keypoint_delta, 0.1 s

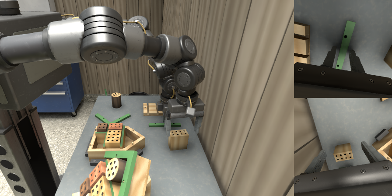R 133 410 507, 1 100 0, -99 0 -16, 95. L 99 522 705, 0 100 0, 4 0 -100, 36. Base. Camera 1392, 1 48 88, 100 -1 0

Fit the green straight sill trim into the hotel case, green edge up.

R500500500 L499507500499500534502501463 B500500500
